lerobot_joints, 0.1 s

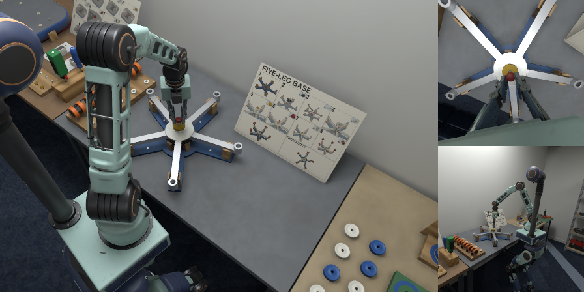R joints -43 24 -13 112 7 45 -29, 406 235 159, 0 0 -100, 82 -58 0, 21. Torso joints 332. Base. Camera -66 -431 1091, 43 41 -80, 73 -68 4
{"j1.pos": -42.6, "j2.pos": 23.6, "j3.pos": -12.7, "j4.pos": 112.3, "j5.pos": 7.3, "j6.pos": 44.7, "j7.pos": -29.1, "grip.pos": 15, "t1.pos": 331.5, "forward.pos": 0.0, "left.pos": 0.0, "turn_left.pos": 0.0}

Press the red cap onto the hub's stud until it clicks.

{"j1.pos": -42.6, "j2.pos": 24.3, "j3.pos": -12.5, "j4.pos": 112.1, "j5.pos": 7.5, "j6.pos": 44.2, "j7.pos": -29.0, "grip.pos": 0, "t1.pos": 331.5, "forward.pos": -0.1, "left.pos": -0.1, "turn_left.pos": 0.0}
